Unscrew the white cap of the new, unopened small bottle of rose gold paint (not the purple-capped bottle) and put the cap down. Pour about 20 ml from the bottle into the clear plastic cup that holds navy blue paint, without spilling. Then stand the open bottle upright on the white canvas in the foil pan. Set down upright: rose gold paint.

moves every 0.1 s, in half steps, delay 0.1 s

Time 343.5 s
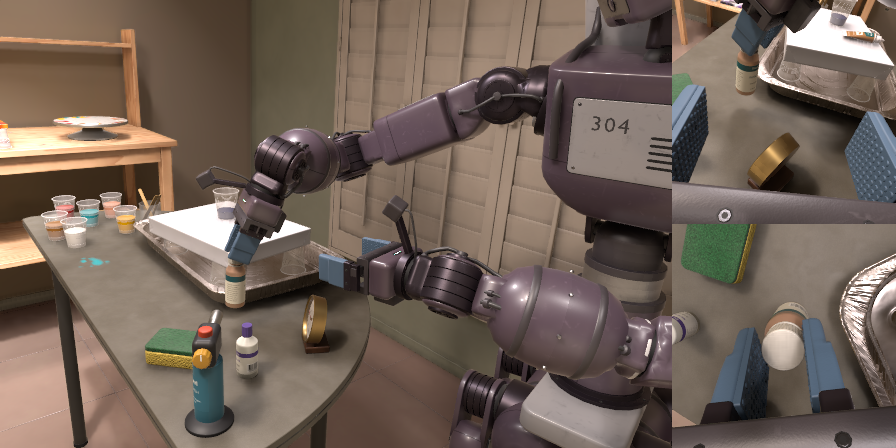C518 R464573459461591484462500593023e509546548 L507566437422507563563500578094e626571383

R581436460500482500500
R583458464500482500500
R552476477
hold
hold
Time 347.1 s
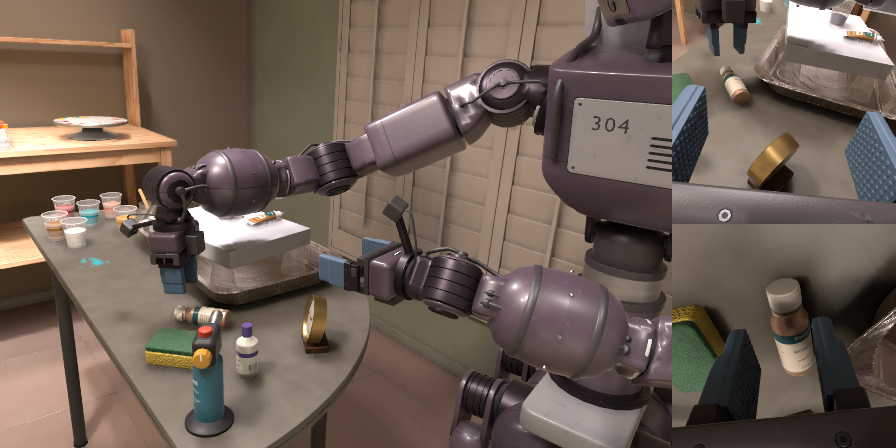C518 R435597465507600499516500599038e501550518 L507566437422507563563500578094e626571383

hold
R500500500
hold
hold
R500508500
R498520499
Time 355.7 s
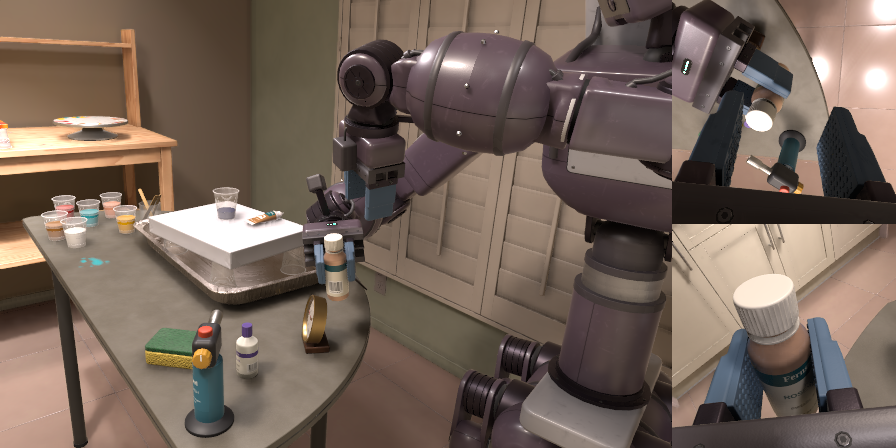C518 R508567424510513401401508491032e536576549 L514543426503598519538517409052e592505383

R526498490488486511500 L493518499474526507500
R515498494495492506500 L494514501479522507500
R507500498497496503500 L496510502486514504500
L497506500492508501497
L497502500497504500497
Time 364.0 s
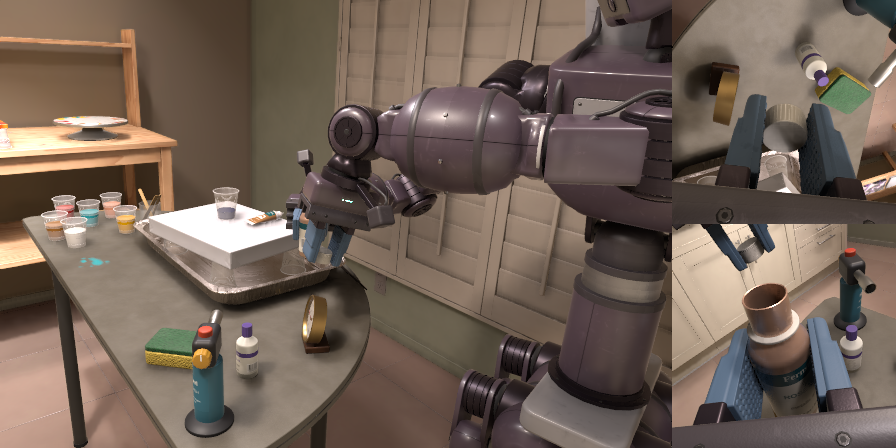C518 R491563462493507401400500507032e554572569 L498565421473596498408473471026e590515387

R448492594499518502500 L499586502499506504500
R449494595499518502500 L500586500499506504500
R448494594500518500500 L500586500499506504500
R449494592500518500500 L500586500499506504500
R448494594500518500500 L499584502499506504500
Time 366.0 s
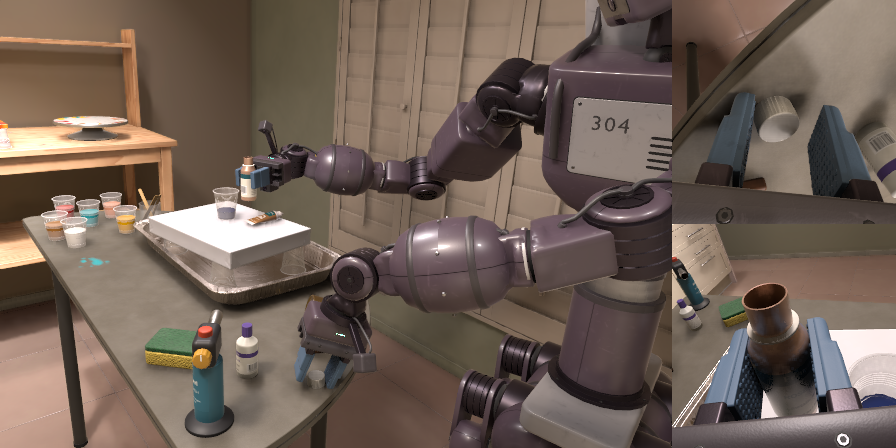C518 R453560529451507413413500549032e562565579 L497610421466594498408466482039e592539400

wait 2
R496498502492500488500 L509496502
R489498504485502477500 L516480503
R483498505479502468500 L524450502
R483498505479502465500 L532422498
R485498506480502464500 L541404500499504502500
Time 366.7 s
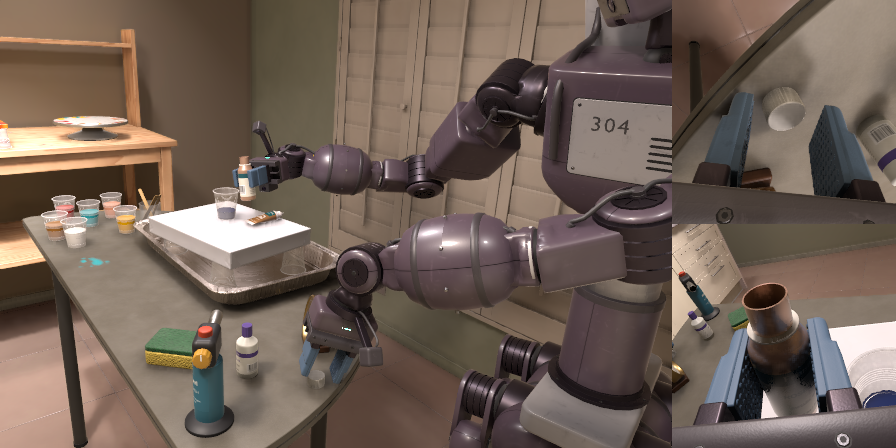C518 R451560530452506413415519549032e559563580 L501604422466594498408466481041e595535390

R485498506480504461500 L548398500499508502523
R489500504475504454500 L557396500495514503500e524432422
R496500502468506444500 L561400500492520504540
R500500500462506436500 L563410502491524505540
R502498501461506430500 L560422502491526505540
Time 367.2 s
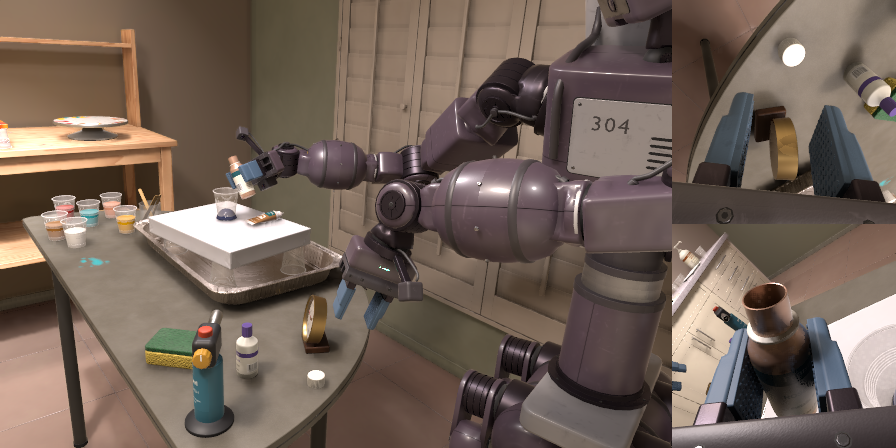C518 R449560531451507413433561542032e557556584 L514579422463593498408463493053e601520371

R500500500458506428500 L546444501492522504534
R500500500458506428500 L528464500493516502500
R500500500461504430500 L514482501
R498498499465504438500
R500498500470504448500
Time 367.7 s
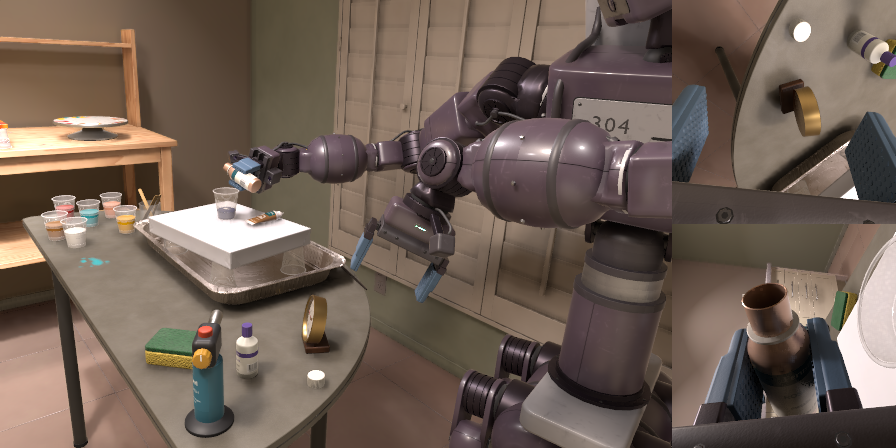C518 R449559531451507413486598516032e556547589 L523568422460592498409460507094e605514365

R500500500475504457500
R499500502482502468500
R500500500489502478500
R500500500493500489500
hold
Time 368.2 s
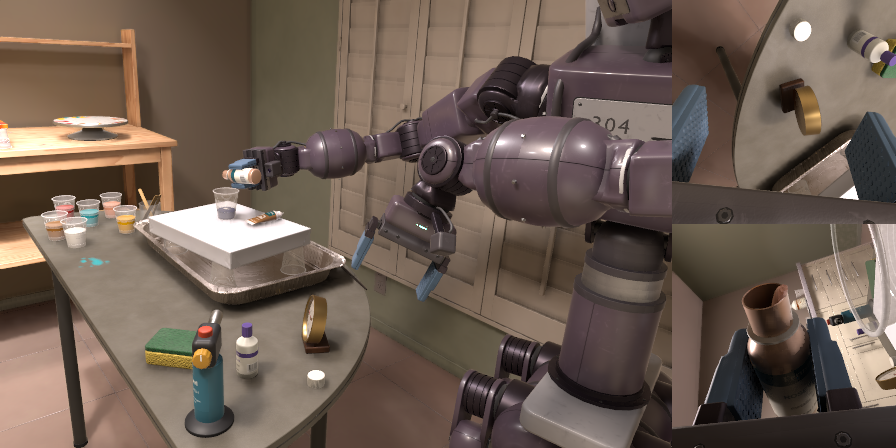C518 R449560531451507413516599499032e555543591 L523568422460592498409460507094e605514365

hold
hold
hold
hold
hold
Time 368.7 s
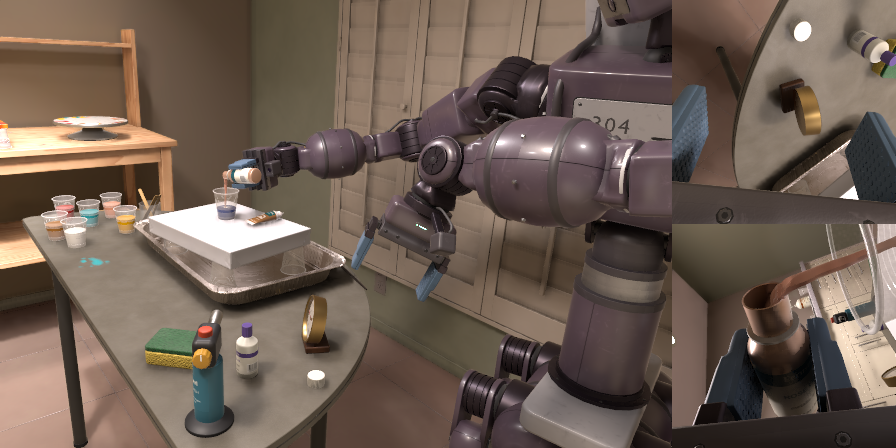C518 R449559531451506413517599498032e555543591 L523568422460592498409460507094e605514365

hold
hold
hold
hold
hold
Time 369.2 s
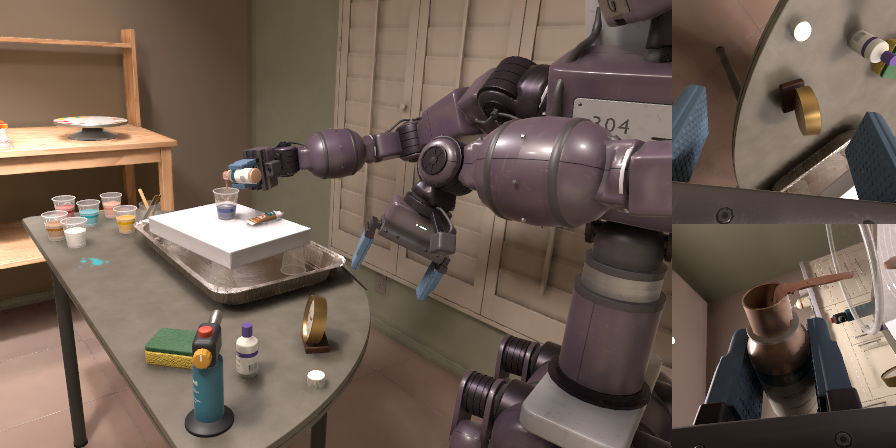C518 R449559531451506413517599498032e555543591 L523568422460592498409460507094e605514365

hold
hold
hold
hold
hold
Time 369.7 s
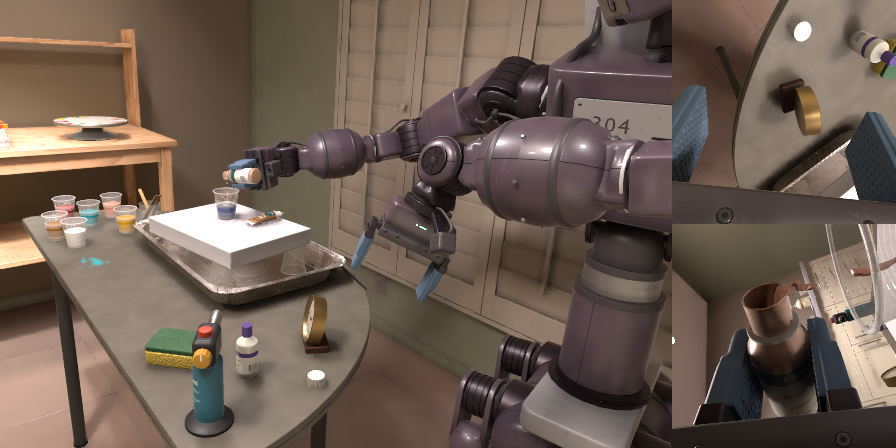C518 R449559531451506413517599498032e555543591 L523568422460592498409460507094e605514365

hold
hold
hold
hold
hold
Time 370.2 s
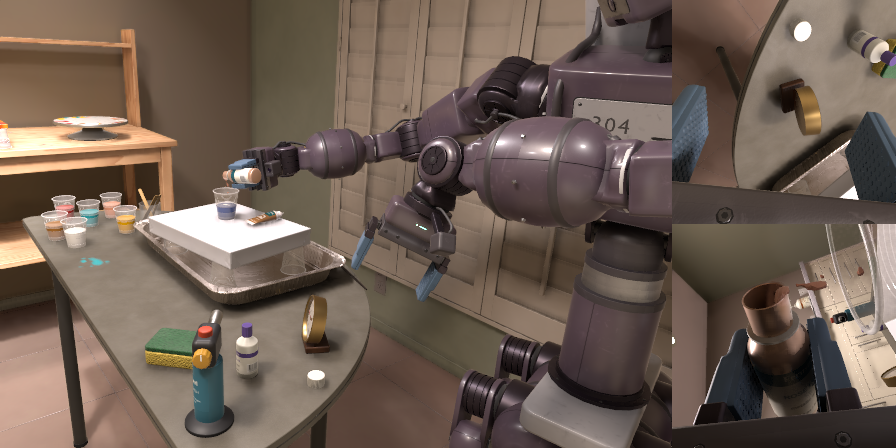C518 R449559531451506413517599498032e555543591 L523568422460592498409460507094e605514365

hold
hold
hold
hold
hold
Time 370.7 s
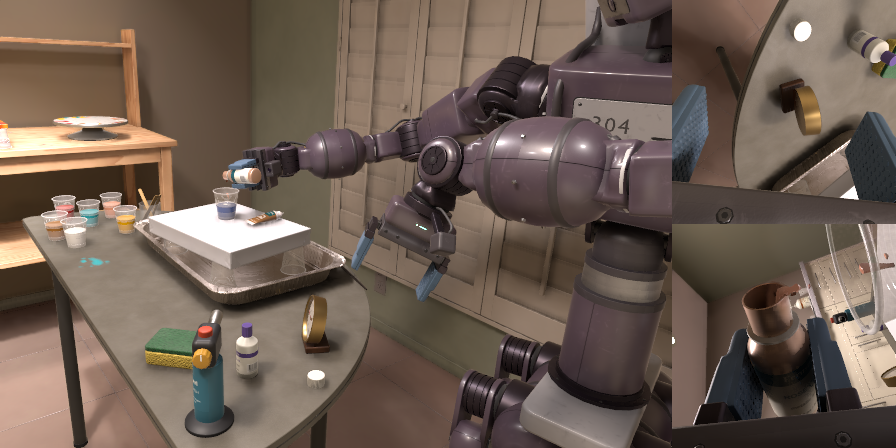C518 R449559531451507413517599498032e555543591 L523568422460592498409460507094e605514365

R500500500502500501500
R500502500508500512500
R501502498519498528500
R501502498531496554500
R500500500542494575500
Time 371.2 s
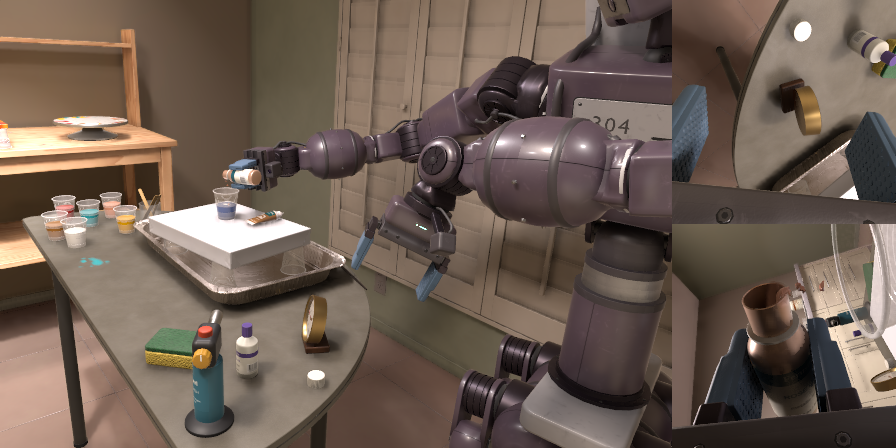C518 R449560531451508413504600507032e556546590 L523568422460592498409460507094e605514365

R498500499544494579500
R500500500539494570500
R500500500532496556500
R500500500525496543500
R497498503517498529500
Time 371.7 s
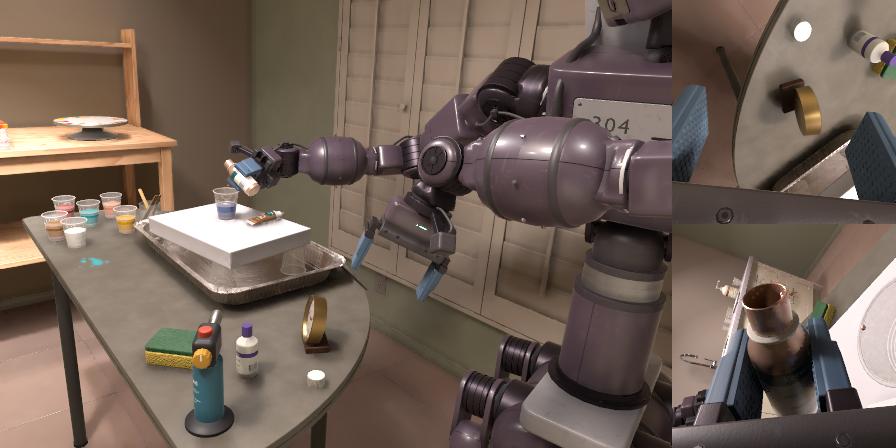C518 R448560531451507413448578536032e557555585 L523568422460592498409460507094e605514365

R494492511511498519500
R490486522512498520500
R485480532516498525500
R480476538518498532500
R477474541518498535500
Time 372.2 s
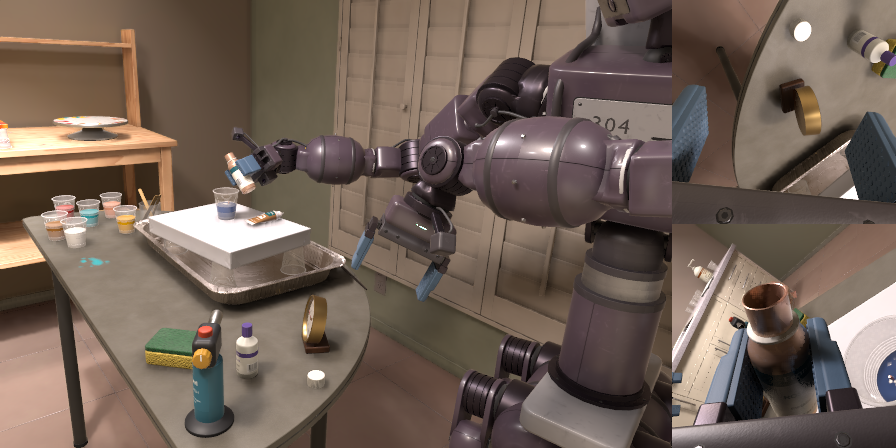C518 R446557536451507413432559543032e555555584 L523568422460592498409460507094e605514365

R478476544520498536500
R476480545520498536500
R475486550520498536500
R473492550520498536500
R473502553521498535500
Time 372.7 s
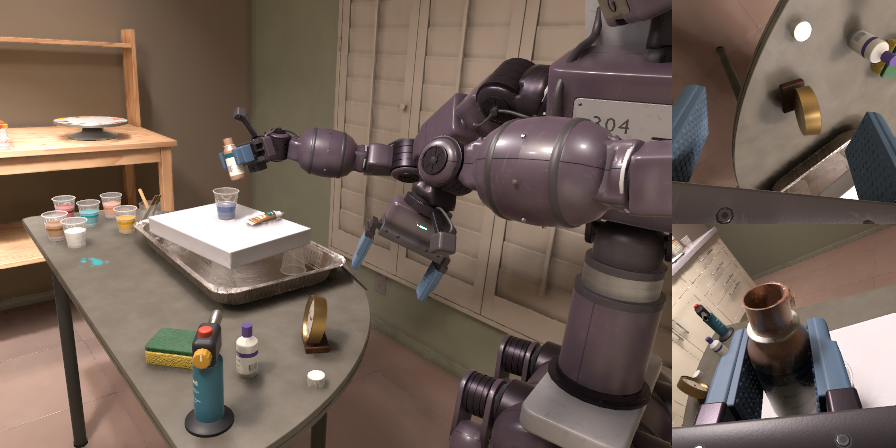C518 R440552547451506413417527549032e548555581 L523568422460592498409460507094e605514365

R473516550519498533500
R477550541516498525500
R483580527510498516500
R492586517504500508500
R495570509502500504500
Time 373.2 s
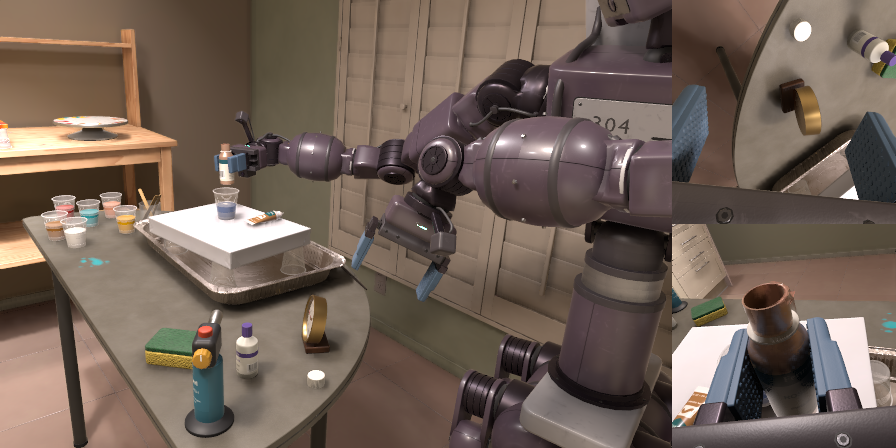C518 R434562558451507413413502549032e540557575 L523568422460592498409460507094e605514365

R497554503
R500542500
R500532500
R500524500
R500512500
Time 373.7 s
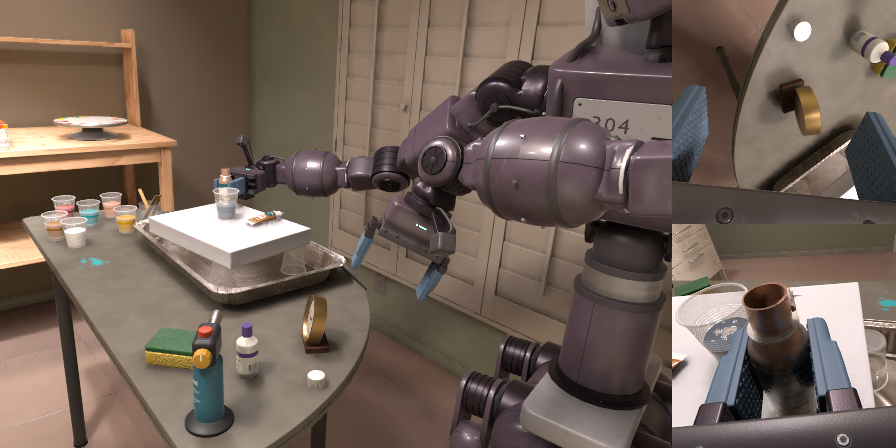C518 R434574558451506413413500549032e538559571 L523568422460592498409460507094e605514365

hold
hold
hold
hold
hold
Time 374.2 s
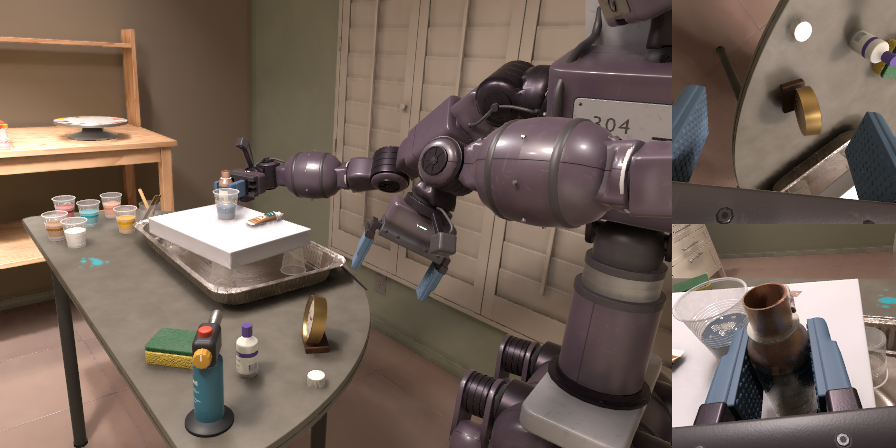C518 R434575558451507413413500549032e538559571 L523568422460592498409460507094e605514365

hold
R500500500500500500500
hold
hold
hold
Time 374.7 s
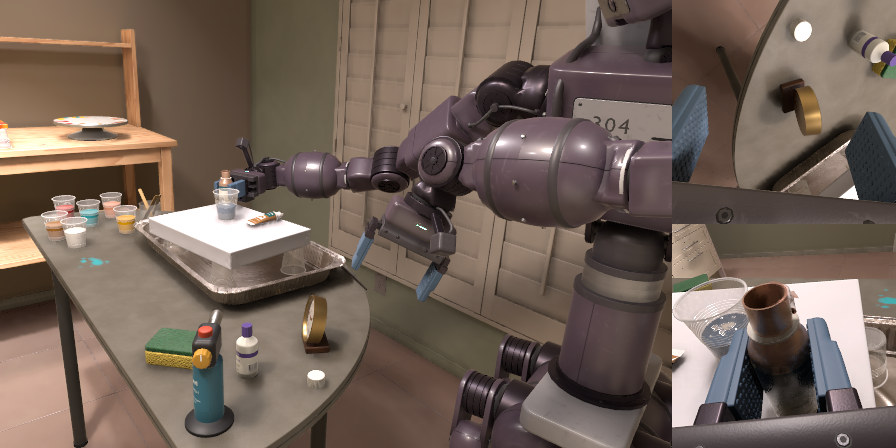C518 R434574558451507413413500549032e538559571 L523568422460592498409460507094e605514365

R500500500
hold
hold
hold
R500502500500500500528
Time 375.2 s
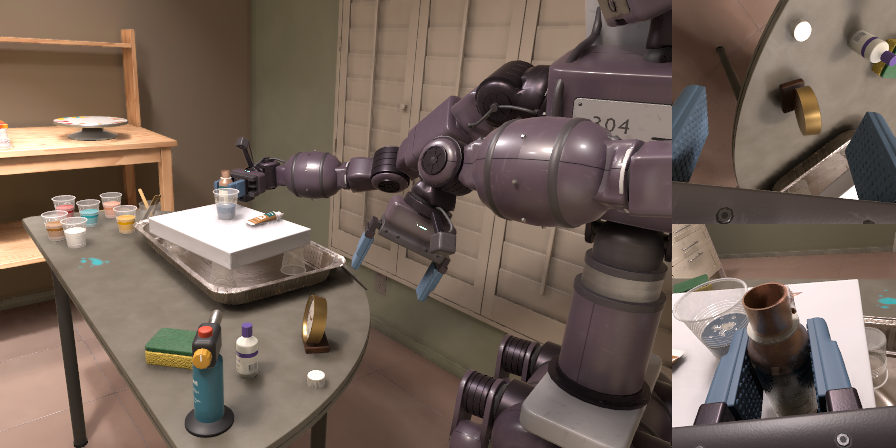C518 R434574558451506413413500549032e538559571 L523568422460592498409460507094e605514365

hold
hold
hold
hold
hold
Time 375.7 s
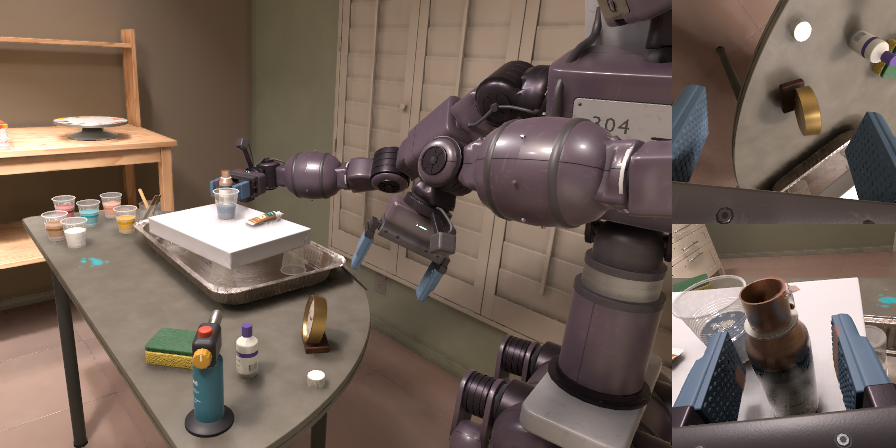C518 R434575558451507413413500549060e538559571 L523568422460592498409460507094e605514365

hold
R502496507
R507492516
R519480533
R526464547500500500515
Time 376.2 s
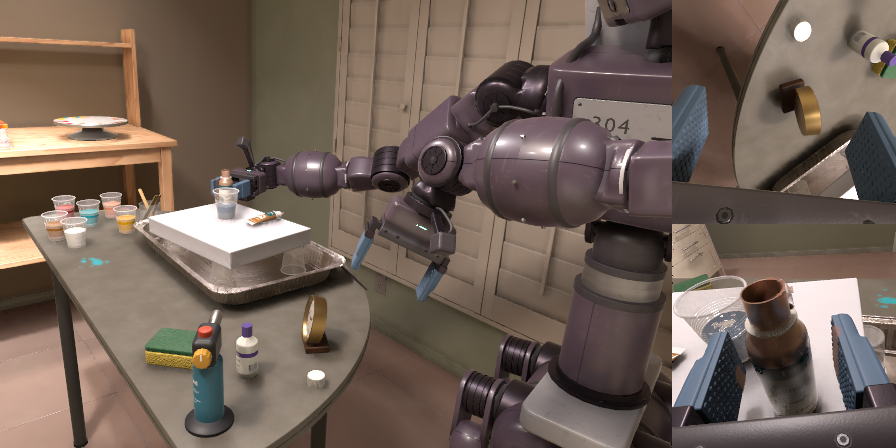C518 R435574560451506413413500549060e539558573 L523568422460592498409460507094e605514365

R532442556
R532424556500500500529
R528420548
R522422536500500500520
R512440523
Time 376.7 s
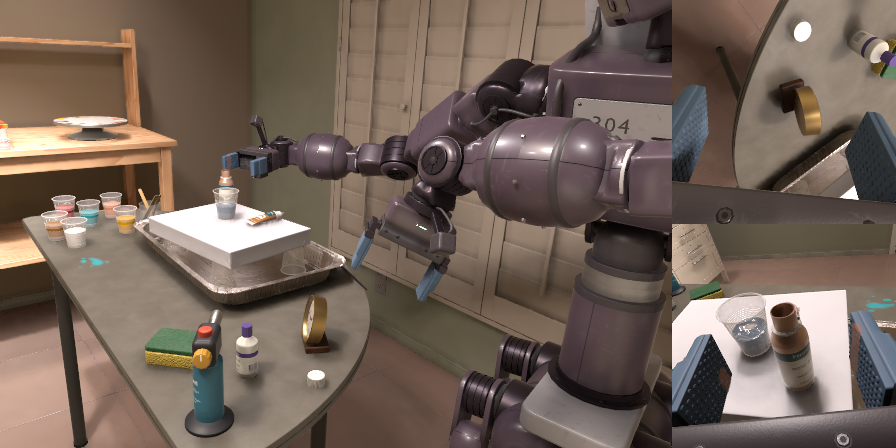C518 R442558573451507413413500549093e546550583 L523568422460592498409460507094e605514365

R507458513
R504480508
hold
hold
hold
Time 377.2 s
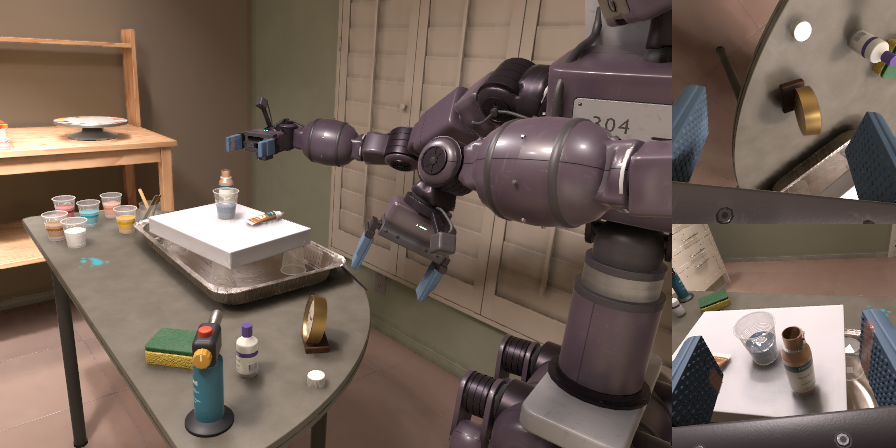C518 R444550576451507413413500549093e548548585 L523568423460592498409460507094e605514365

R500500500
hold
hold
hold
hold
